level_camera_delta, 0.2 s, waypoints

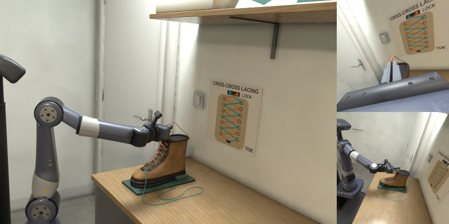R 26 366 1382, 53 2 85, 85 2 -53, 4. Base. Camera 642, 1 21 98, 100 -6 0

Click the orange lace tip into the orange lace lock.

R496506500502499498497 B500500500
